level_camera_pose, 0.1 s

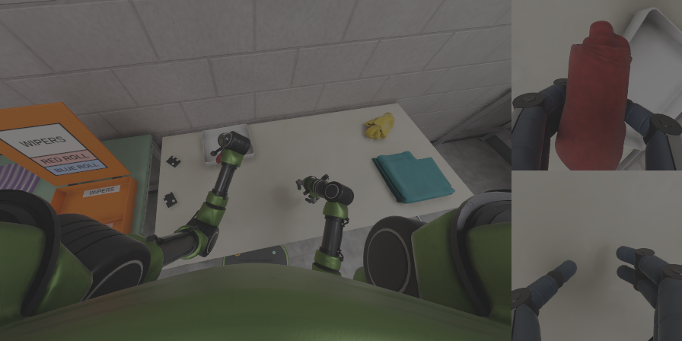R 230 763 284, -2 99 14, 65 12 -75, 43, tips 0 -30 145, 12 29 147, -12 29 147. L -137 709 462, -12 98 14, -60 -18 78, 11, tips 0 15 143, 12 -14 145, -12 -13 145. Base. Head 0 62. Camera 1645, 0 88 47, 100 0 0
R557691321498599514565512425043t500500500i500500500m500500500 L466677366488598514440482578011t500500500i500500500m500500500 B500500500 E500500

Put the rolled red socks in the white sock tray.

R557691321498599514565512425042i500499500m500499499 L465677367489598514440482578000t500481491i500515494m500515494
